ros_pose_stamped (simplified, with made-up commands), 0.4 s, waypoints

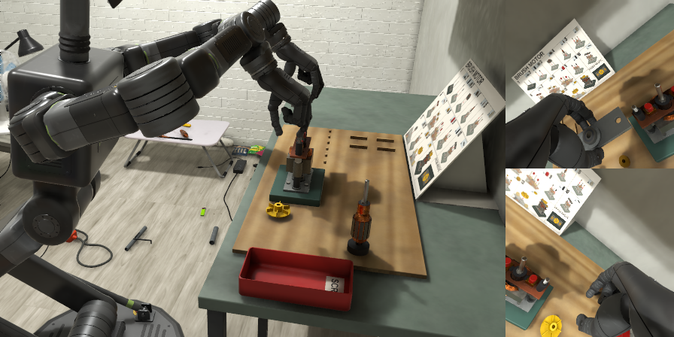R 524 -112 213, 0 0 -100, 98 -19 0, 16, tips 15 25 124, 15 68 125, 7 44 74, -10 40 66, -22 39 60. L 568 139 207, 4 -1 -100, -98 18 -4, 32, tips 15 -22 124, 24 -70 125, 6 -70 125, -10 -42 56, -22 -42 51. Base. Camera 452 -1085 601, 0 90 -44, 100 1 2
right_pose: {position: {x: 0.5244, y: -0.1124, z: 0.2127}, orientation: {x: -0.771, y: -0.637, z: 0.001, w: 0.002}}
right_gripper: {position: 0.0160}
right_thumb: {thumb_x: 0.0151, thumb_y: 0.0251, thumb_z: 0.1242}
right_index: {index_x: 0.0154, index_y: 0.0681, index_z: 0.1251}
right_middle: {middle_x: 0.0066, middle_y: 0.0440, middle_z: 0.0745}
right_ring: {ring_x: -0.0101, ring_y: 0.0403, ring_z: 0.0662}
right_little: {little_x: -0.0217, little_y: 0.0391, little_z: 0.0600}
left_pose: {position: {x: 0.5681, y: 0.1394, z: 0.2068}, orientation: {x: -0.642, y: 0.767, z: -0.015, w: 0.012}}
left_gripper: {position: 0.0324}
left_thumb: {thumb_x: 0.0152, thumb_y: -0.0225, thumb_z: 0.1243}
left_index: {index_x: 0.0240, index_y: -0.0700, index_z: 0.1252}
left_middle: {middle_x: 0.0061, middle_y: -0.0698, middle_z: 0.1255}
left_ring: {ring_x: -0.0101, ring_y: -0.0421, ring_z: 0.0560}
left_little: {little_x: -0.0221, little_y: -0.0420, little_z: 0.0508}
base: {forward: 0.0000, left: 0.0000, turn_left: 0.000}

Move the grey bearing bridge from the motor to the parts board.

right_pose: {position: {x: 0.5529, y: -0.0420, z: 0.2182}, orientation: {x: -0.771, y: -0.637, z: -0.001, w: 0.001}}
right_gripper: {position: 0.0159}
right_thumb: {thumb_x: 0.0152, thumb_y: 0.0249, thumb_z: 0.1242}
right_index: {index_x: 0.0152, index_y: 0.0677, index_z: 0.1251}
right_middle: {middle_x: 0.0065, middle_y: 0.0432, middle_z: 0.0738}
right_ring: {ring_x: -0.0103, ring_y: 0.0406, ring_z: 0.0655}
right_little: {little_x: -0.0209, little_y: 0.0388, little_z: 0.0597}
left_pose: {position: {x: 0.5694, y: 0.1907, z: 0.0983}, orientation: {x: -0.642, y: 0.767, z: -0.014, w: 0.012}}
left_gripper: {position: 0.0174}
left_thumb: {thumb_x: 0.0171, thumb_y: -0.0457, thumb_z: 0.1175}
left_index: {index_x: 0.0226, index_y: -0.0584, index_z: 0.1225}
left_middle: {middle_x: 0.0060, middle_y: -0.0572, middle_z: 0.1208}
left_ring: {ring_x: -0.0106, ring_y: -0.0416, ring_z: 0.0566}
left_little: {little_x: -0.0217, little_y: -0.0420, little_z: 0.0506}
base: {forward: 0.0000, left: 0.0001, turn_left: 0.000}
